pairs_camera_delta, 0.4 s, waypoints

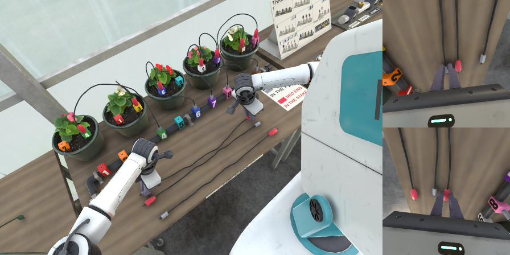R 267 -52 940, 34 36 87, -55 -67 50, 17. L -176 242 813, -15 67 73, 60 65 -47, 13. Base. Camera 813, -12 -55 -83

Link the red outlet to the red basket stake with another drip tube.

R: position x=-111 y=-38 z=-82 rotation rx=-2.8 ry=-11.7 rz=+18.0 grip=-17 | L: position x=-41 y=-54 z=-67 rotation rx=+19.2 ry=-5.1 rz=-16.5 grip=-13 | base forward=+0 left=+0 turn_left=+0.0
